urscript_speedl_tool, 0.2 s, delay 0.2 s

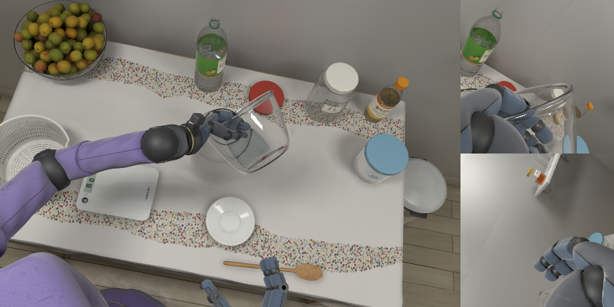R 79 626 58, -32 -8 94, 89 31 33, 83, tips 17 -11 104, 26 92 107, 7 92 107. L 117 871 390, 96 25 -14, 0 -50 -87, 1, tips 16 -37 103, 26 -54 107, 7 -54 107. Camera 2046, 10 93 36, 99 -10 0

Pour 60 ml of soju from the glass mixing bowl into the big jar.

speedl(in_tool([0.000, 0.000, 0.000, 0.00, 0.00, 0.00]), a=5) # right
rq_move(0) # right
set_thumb([0.000, 0.000, 0.000]) # right
set_index([0.000, 0.000, 0.000]) # right
set_middle([0.000, 0.000, 0.000]) # right
speedl(in_tool([0.000, 0.000, 0.000, 0.00, 0.00, 0.00]), a=5) # left
rq_move(255) # left
set_thumb([0.000, 0.000, 0.000]) # left
set_index([0.000, 0.000, 0.000]) # left
set_middle([0.000, 0.000, 0.000]) # left
